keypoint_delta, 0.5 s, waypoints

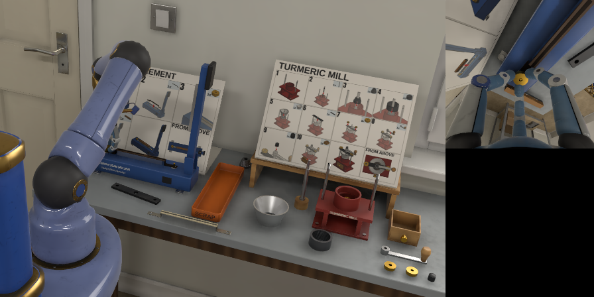R -287 874 1588, 0 100 1, -19 1 -98, 20, tips 0 -18 146, 18 9 147, -15 8 146. Base. Camera 947, 4 47 88, 100 -9 0

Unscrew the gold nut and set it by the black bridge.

R501491500536501480468501516t500497500i503502500m497502500 B500500500
